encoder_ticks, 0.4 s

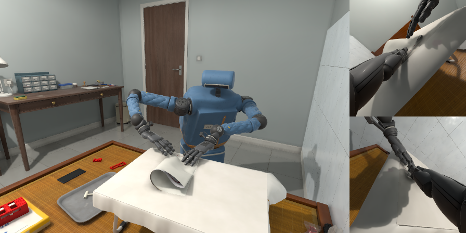R joints 78 113 -66 116 -37 34 120, 522 -469 253, 21 14 -97, 80 55 26, 27, tips 58 103 74, 33 142 97, 6 151 104, -22 142 100. L joints 110 -13 -93 74 43 -42 50, 615 -296 216, 19 -29 -94, -51 79 -34, 28, tips 58 -103 74, 33 -142 97, 6 -153 101, -22 -144 97. Torso joints 19. Camera 1436 -624 732, -93 24 -28, 25 97 1
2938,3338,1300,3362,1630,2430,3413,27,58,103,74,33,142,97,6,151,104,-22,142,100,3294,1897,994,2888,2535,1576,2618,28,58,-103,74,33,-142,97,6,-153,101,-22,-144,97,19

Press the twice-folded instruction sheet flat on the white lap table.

2878,3243,1413,3223,1586,2512,3453,28,58,103,74,33,143,97,6,153,102,-21,144,97,3300,1888,989,2873,2570,1568,2598,13,58,-103,74,33,-141,98,6,-145,109,-22,-144,98,19
